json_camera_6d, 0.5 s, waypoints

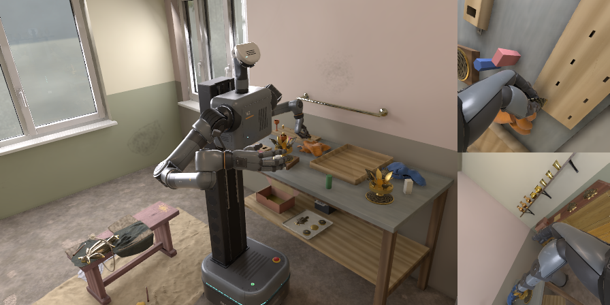R 142 -6 1162, 79 -25 57, 62 29 -73, 96, tips 17 -10 123, 28 100 125, 6 105 125, -18 104 121. L 526 -117 2307, 77 56 30, 57 -82 4, 0, tips 17 -40 123, 24 -54 124, 6 -52 125, -13 -40 63. Base. Camera 933, -7 -91 -41
{"right": {"position": [0.142, -0.006, 1.162], "rotation": [-0.012, -0.924, -0.383, 0.617, 0.295, -0.730], "gripper": 0.096, "thumb": [0.017, -0.010, 0.123], "index": [0.028, 0.100, 0.125], "middle": [0.006, 0.105, 0.125], "ring": [-0.018, 0.104, 0.121]}, "left": {"position": [0.526, -0.117, 2.307], "rotation": [-0.272, -0.139, 0.952, 0.571, -0.820, 0.044], "gripper": 0.000, "thumb": [0.017, -0.040, 0.123], "index": [0.024, -0.054, 0.124], "middle": [0.006, -0.052, 0.125], "ring": [-0.013, -0.040, 0.063]}, "base": [0.000, 0.000, 0.000]}

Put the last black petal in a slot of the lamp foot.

{"right": {"position": [0.142, -0.006, 1.161], "rotation": [-0.012, -0.923, -0.384, 0.617, 0.295, -0.730], "gripper": 0.096, "thumb": [0.017, -0.011, 0.122], "index": [0.029, 0.104, 0.124], "middle": [0.006, 0.105, 0.125], "ring": [-0.018, 0.105, 0.121]}, "left": {"position": [0.520, -0.192, 2.275], "rotation": [-0.272, -0.139, 0.952, 0.570, -0.821, 0.043], "gripper": 0.000, "thumb": [0.020, -0.064, 0.112], "index": [0.023, -0.043, 0.119], "middle": [0.006, -0.040, 0.118], "ring": [-0.013, -0.041, 0.058]}, "base": [0.000, 0.000, 0.000]}
